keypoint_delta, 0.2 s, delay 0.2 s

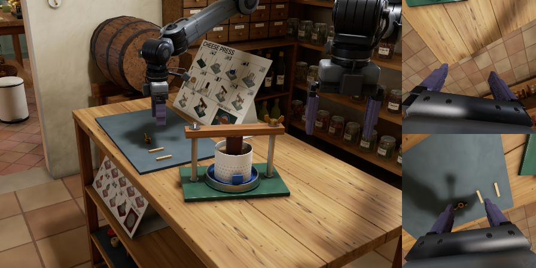R -127 468 1192, 0 100 0, 26 0 -97, 70. L 259 288 692, 0 100 0, 99 0 -14, 94. Base. Camera 1399, 1 40 92, 100 -1 0

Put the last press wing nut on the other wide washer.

R459517525479500492520500509 L500500500 B500500500
